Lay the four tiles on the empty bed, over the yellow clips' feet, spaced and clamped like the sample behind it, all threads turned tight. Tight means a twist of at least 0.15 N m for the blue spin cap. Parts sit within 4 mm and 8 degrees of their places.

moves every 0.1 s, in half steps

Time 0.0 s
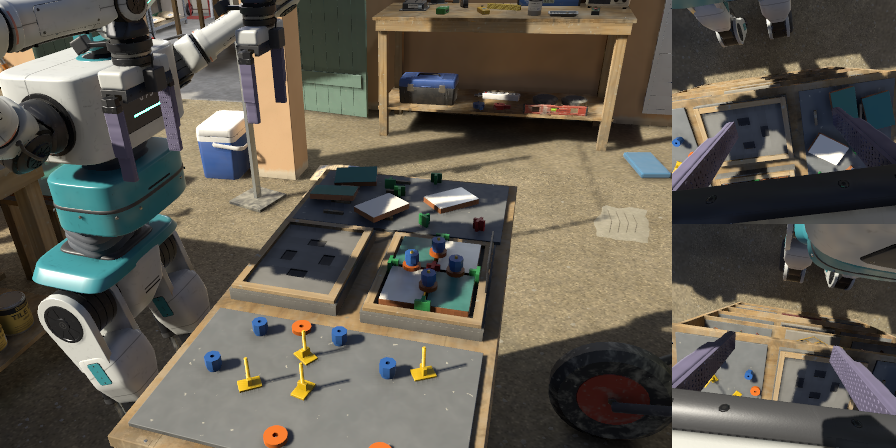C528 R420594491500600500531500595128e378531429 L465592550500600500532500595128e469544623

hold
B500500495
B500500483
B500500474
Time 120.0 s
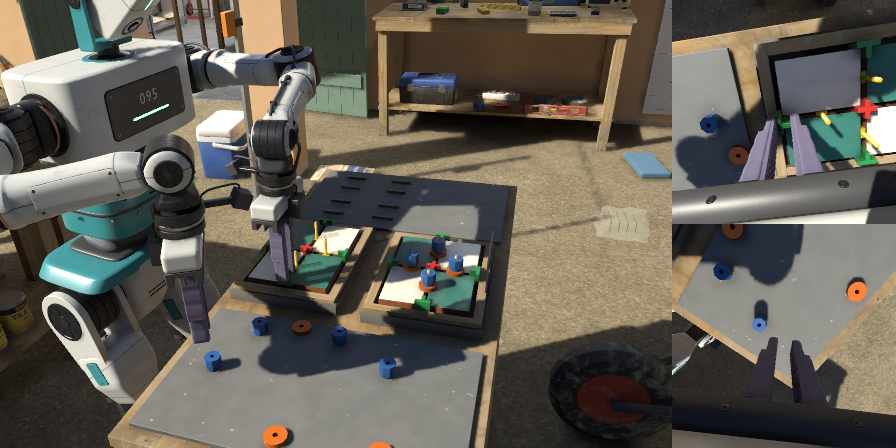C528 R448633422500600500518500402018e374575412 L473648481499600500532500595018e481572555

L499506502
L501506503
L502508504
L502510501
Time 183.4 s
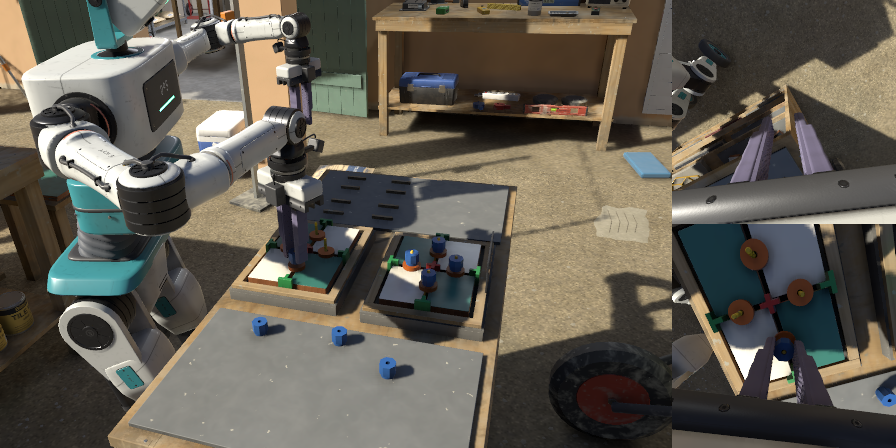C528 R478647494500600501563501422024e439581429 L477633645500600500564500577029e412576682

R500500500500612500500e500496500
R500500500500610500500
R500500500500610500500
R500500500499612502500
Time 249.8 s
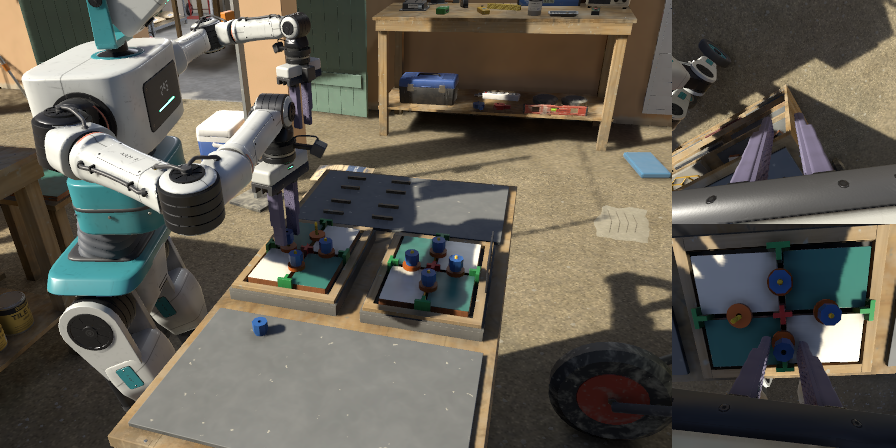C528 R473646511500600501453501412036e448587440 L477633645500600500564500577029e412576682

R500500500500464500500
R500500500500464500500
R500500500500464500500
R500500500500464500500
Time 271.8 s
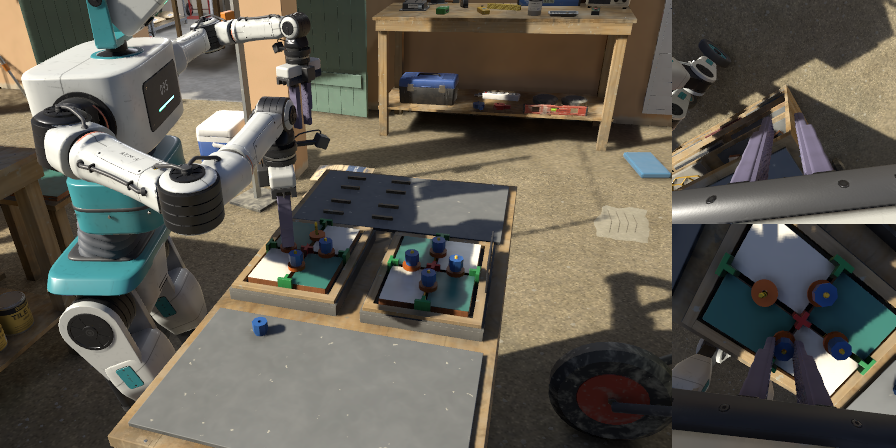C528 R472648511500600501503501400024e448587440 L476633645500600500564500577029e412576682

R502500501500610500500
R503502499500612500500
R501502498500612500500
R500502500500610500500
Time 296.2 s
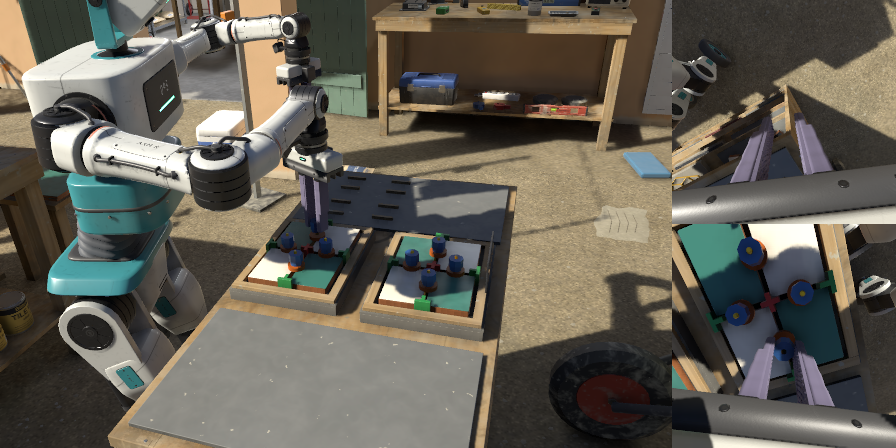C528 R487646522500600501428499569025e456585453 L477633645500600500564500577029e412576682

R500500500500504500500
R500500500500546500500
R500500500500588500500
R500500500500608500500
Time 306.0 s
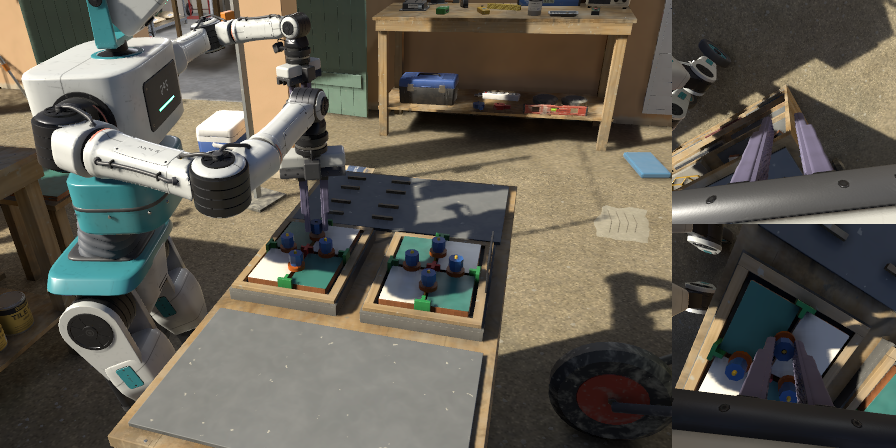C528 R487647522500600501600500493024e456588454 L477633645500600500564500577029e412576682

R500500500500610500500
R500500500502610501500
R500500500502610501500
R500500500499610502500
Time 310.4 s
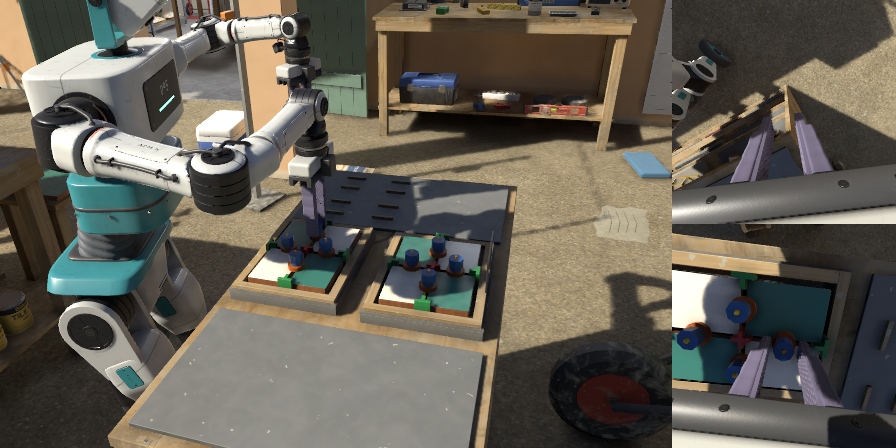C528 R487648522500600501525499597036e456586454 L477633645500600500564500577029e412576682

R500500500500390500500
R500500500501390498500
R500500500501394498464
R500500500500414500500
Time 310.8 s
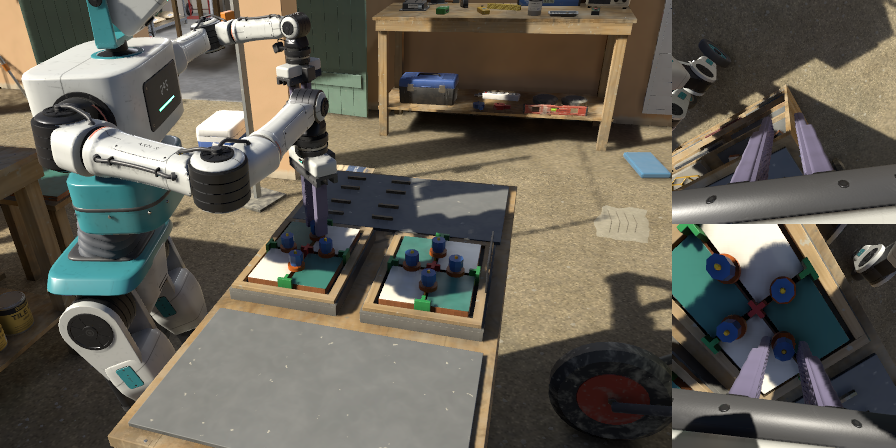C528 R487648522500600501446499584036e456585453 L477633645500600500564500577029e412576682

R500500500498440499500
R500500500500468500500
R500500500500498500500
R500500500500546500500
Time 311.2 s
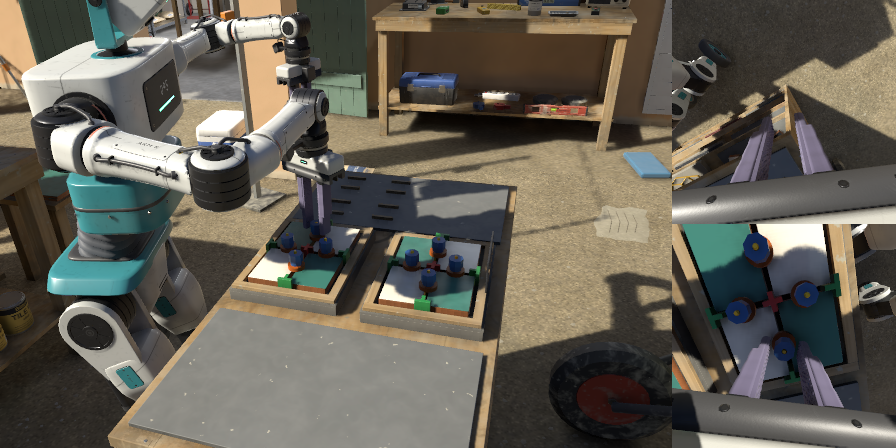C528 R487648522500600501426499568036e456585453 L477633645500600500564500577029e412576682

R500500500500588500500
R500500500500608500500
R500500500500610500500
R500500500502610501500
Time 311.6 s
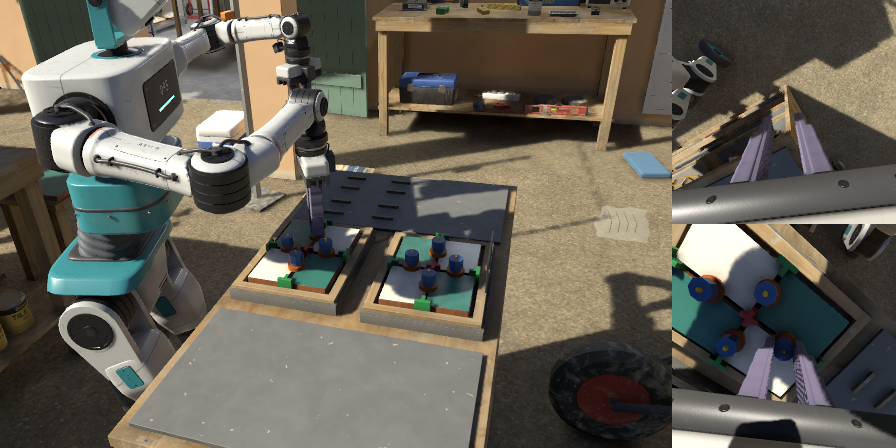C528 R487648522501600501491500600025e456586453 L477633645500600500564500577029e412576682

R500500500502610501500
R500500500501612503500
R499500502501612503500e500500500
R499500502500610500500
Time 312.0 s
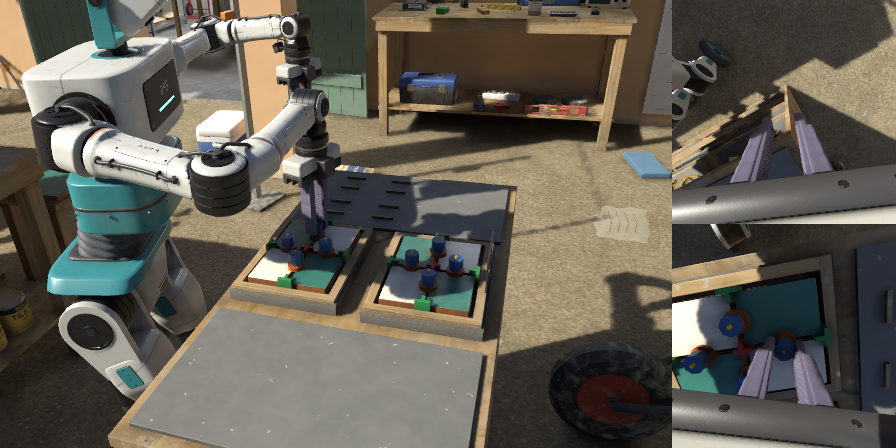C528 R487648522500600501568500573025e456587453 L477633645500600500564500577029e412576682

R501500503500610500500
R501500503502610501500
R501500503502610501500
R499500502502612501500
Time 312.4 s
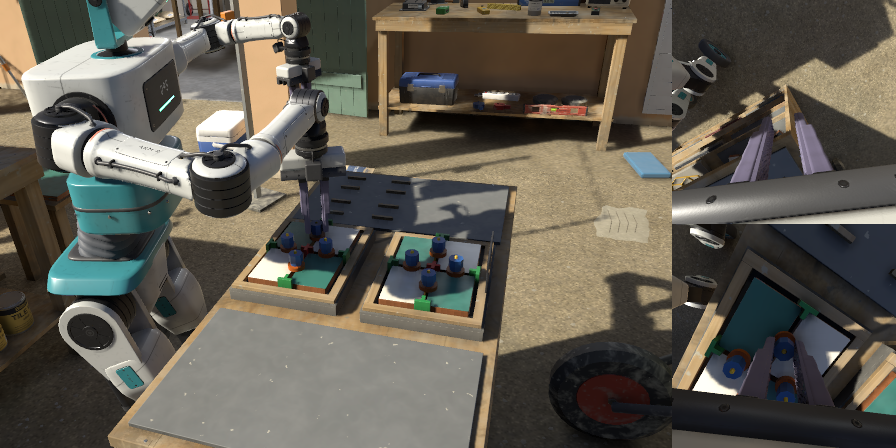C528 R487648522500600500600500499025e456588454 L477633645500600500564500577029e412576682

R501500503502612501500
R502500501500610500500
R502500501500610500500
R502500501501612498500
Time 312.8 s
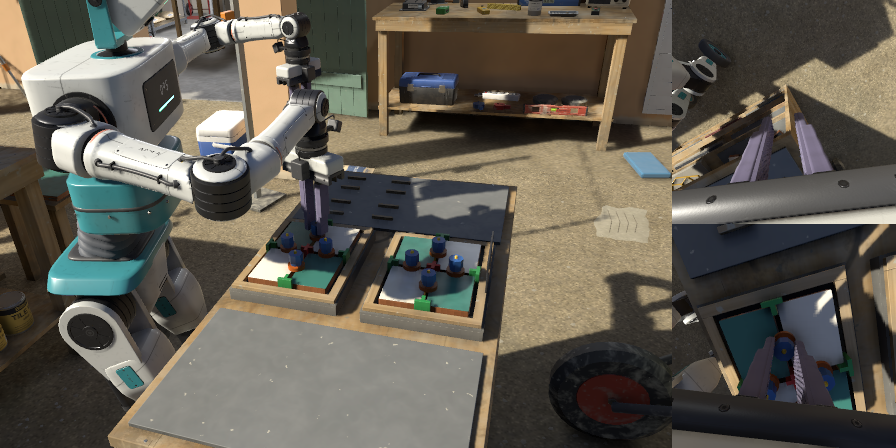C528 R487648522500600500566500425025e456589454 L476633645500600500564500577029e412576682

R502500501501612498500
R502500501502610501500
R502500501502610501500
R502500501500612500500
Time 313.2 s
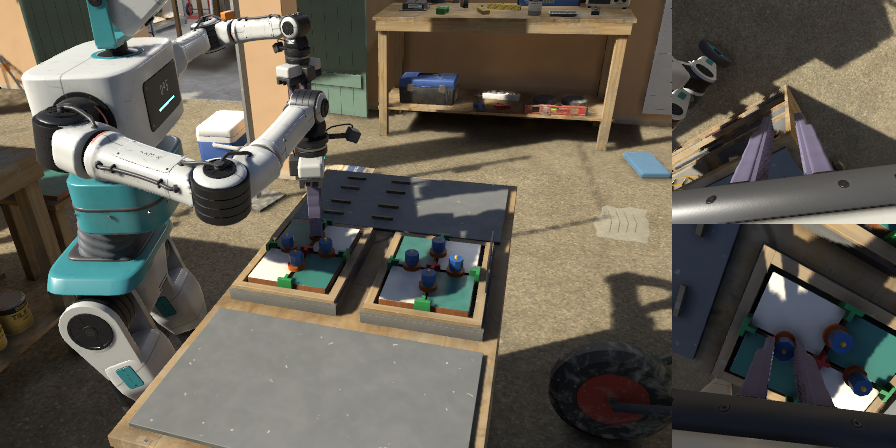C528 R487648522500600501488501401025e456591454 L476633645500600500564500577029e412576682

R502500501500612500500
R502500501500610500500
R502500501502610501500
R502500501502610501500
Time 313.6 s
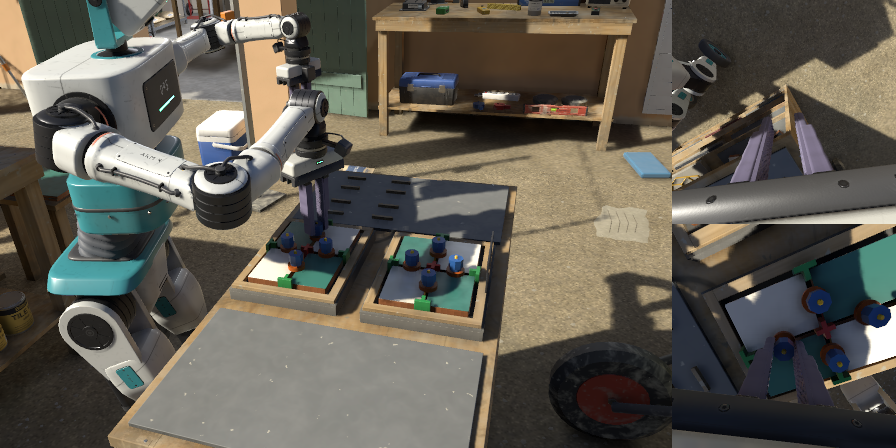C528 R487648522500600501418500442025e456594455 L477633645500600500564500577029e412576682

R500500500500606500511e500502500
R500500500500580500500
R501500498500550500500
R501500498500524500500
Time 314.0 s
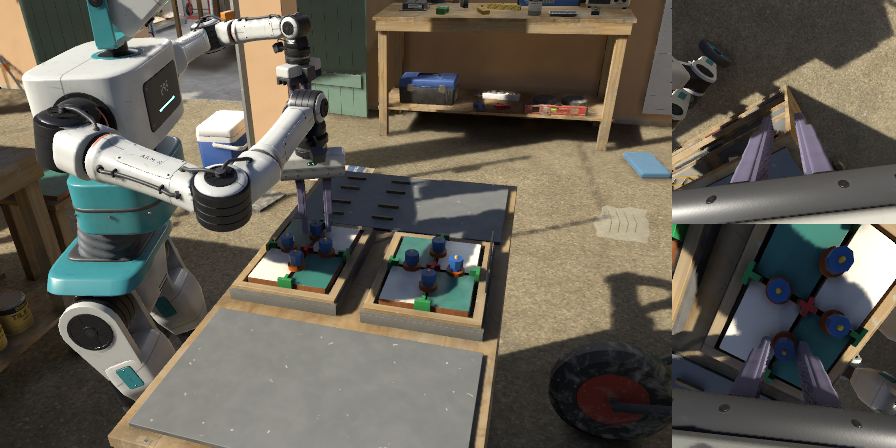C528 R487648522500600501400500499036e456594455 L477633645500600500564500577029e412576682

R500500500
hold
hold
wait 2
R500500500500458500500
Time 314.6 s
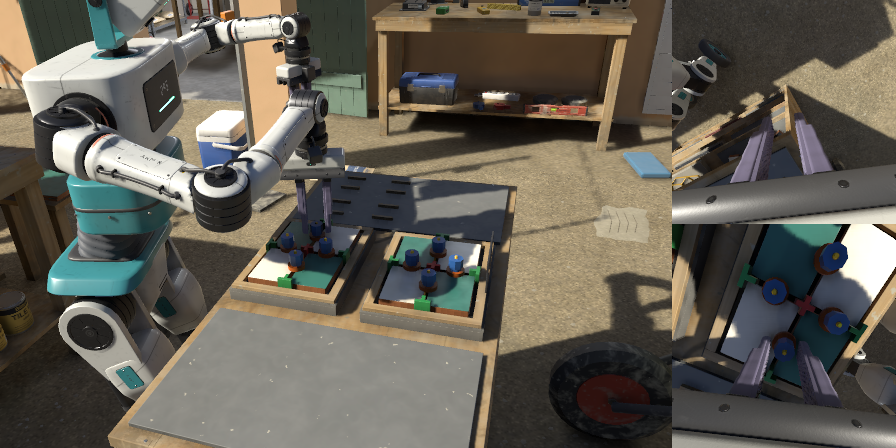C528 R487648522500600501400500502036e456594455 L477633645500600500564500577029e412576682

R500500500500416500500
R500500500500400500500
R500500500500398500500
R500500500501398498500
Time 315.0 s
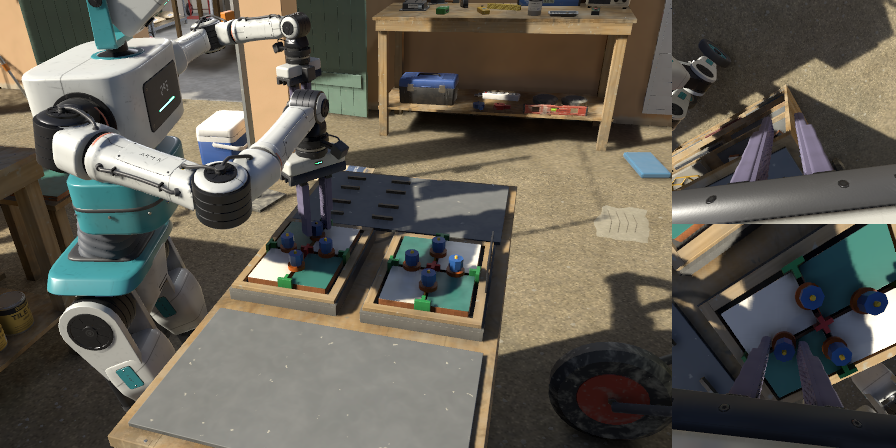C528 R487648522500600501422500438036e456593455 L477633645500600500564500577029e412576682

R500500500501400498500
R500500500501400498500
R500500500500398500500
R500500500498398499500
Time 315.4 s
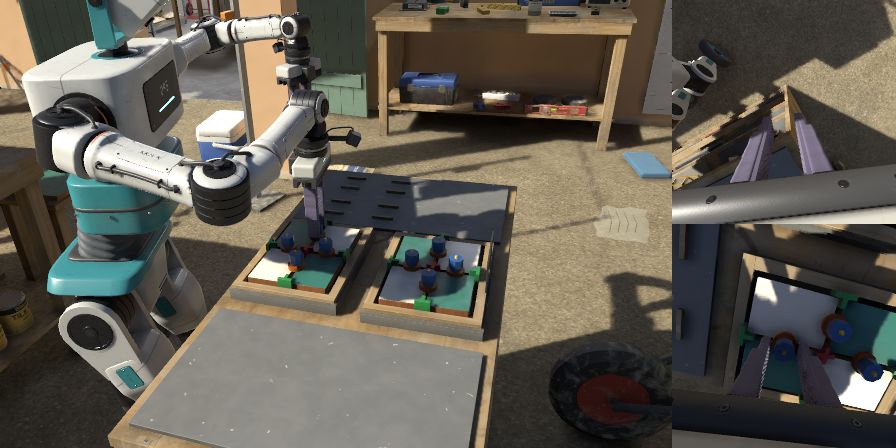C528 R487648522500600501487501401036e456591454 L477633645500600500564500577029e412576682

R500500500501400498500
R500500500501400498500
R500500500501398498500
R500500500500398500500
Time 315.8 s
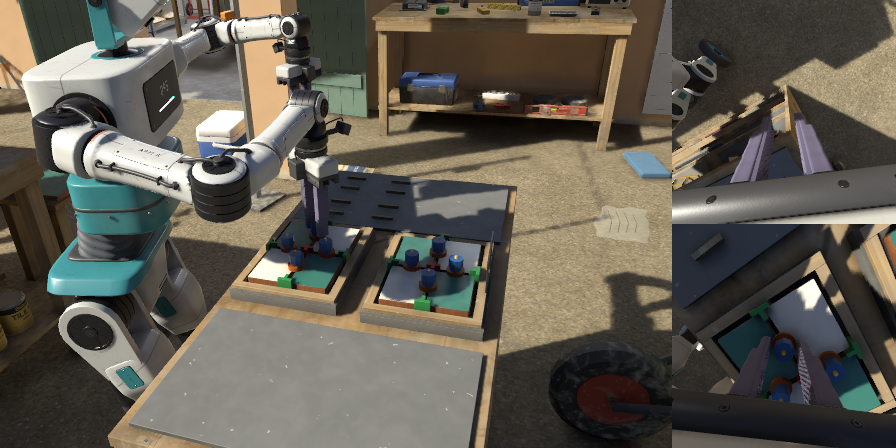C528 R487648522500600501559501420036e456590454 L477633645500600500564500577029e412576682

R500500500500400500500
R500500500501400498500
R500500500499398497500
R500500500498398499500
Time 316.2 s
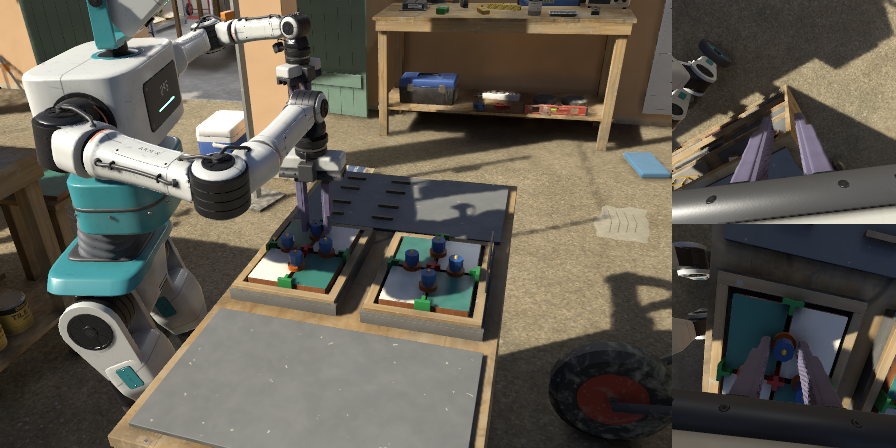C528 R487648522500600501599500483036e456588454 L477633645500600500564500577029e412576682

R500500500500398500500
R500500500500400500500
R500500500501400498500
R500500500501398498500
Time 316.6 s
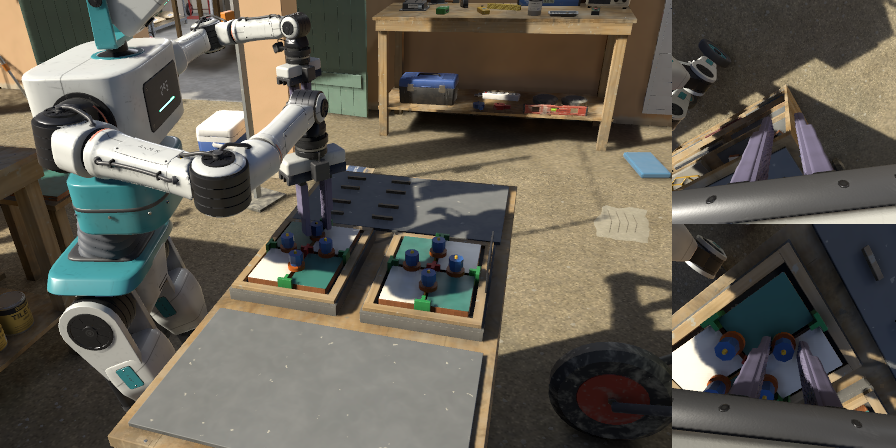C528 R487648522500600501583499556036e456587453 L477633645500600500564500577029e412576682

R500500500500404500464
R500500500500436500500
R500500500500470500500
R500500500500490500500
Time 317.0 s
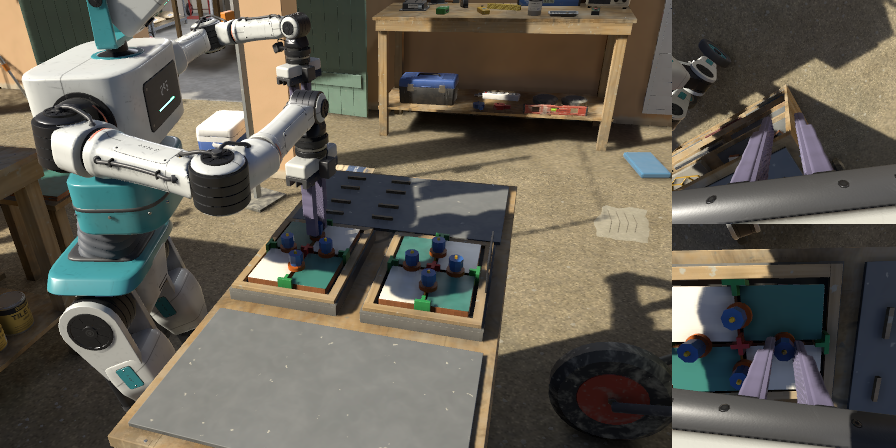C528 R487648522500600501546499589025e456587453 L477633645500600500564500577029e412576682

hold
hold
R500500500500506500500
R500500500500542500500
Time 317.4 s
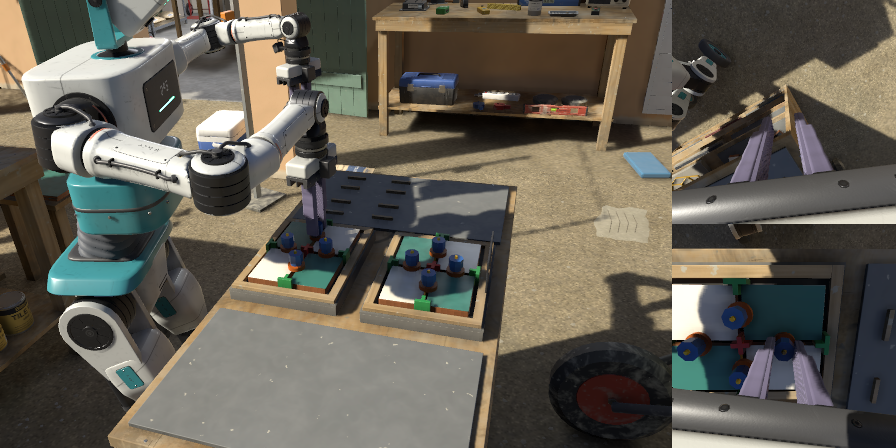C528 R487648522500600501547499588024e456587453 L477633645500600500564500577029e412576682

R500500500500580500500
R502500501500596500500
R502500501500598500500
R500500500500598500500
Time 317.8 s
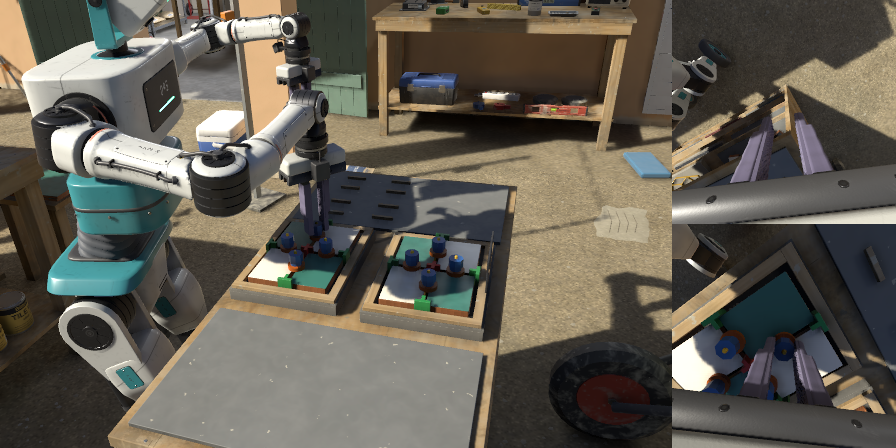C528 R487648522500600500591500541024e456588454 L476633645500600500564500577029e412576682

R500500500502600501500
R500500500502600501500
R502500501500600500500
R501500503500600500500
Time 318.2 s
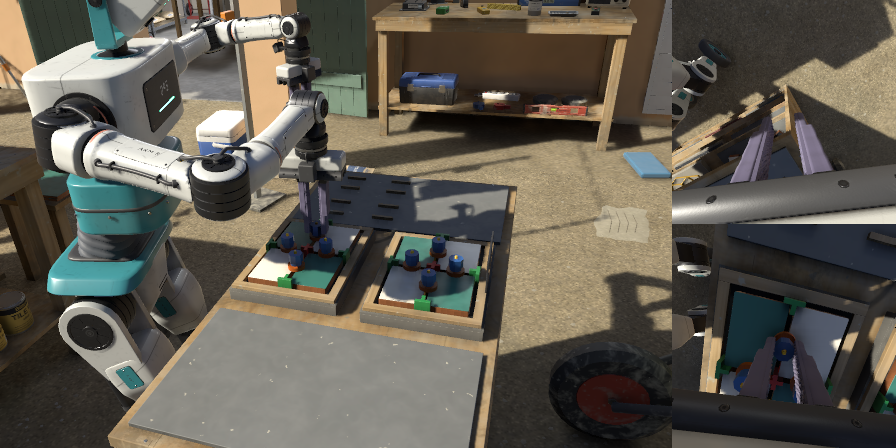C528 R487648522500600501595500467024e456589454 L477633645500600500564500577029e412576682

R501500503502600501500
R502500501502598501500
R502500501502598501500
R501500503500600500500
